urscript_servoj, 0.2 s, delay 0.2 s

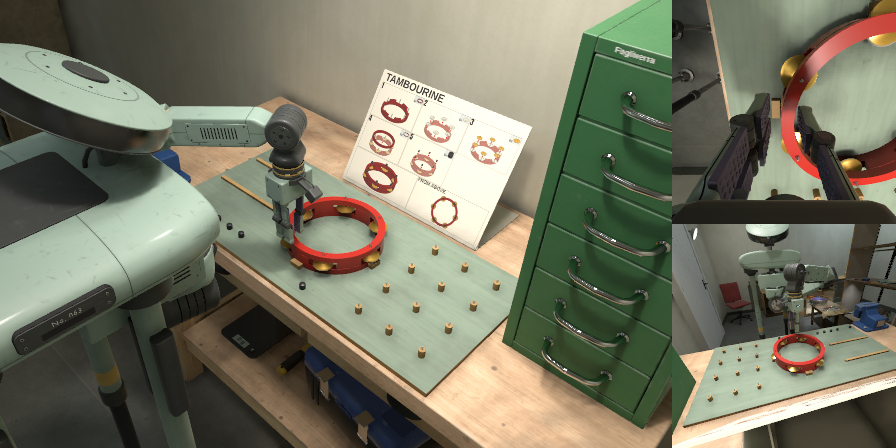R joints -81 109 61 132 58 96 31, 528 39 99, 2 0 -100, 100 1 2, 27. Torso joints 591. Base. Camera -160 -754 929, 57 55 -62, 70 -71 1
servoj([-1.4054, 1.8988, 1.0729, 2.3009, 1.0060, 1.6832, 0.5496])
rq_move(198)
set_torso([0.591])
set_base([0.000, 0.000, 0.0000])

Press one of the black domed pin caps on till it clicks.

servoj([-1.6485, 1.8277, 1.0604, 2.2868, 1.0433, 1.7571, 0.8067])
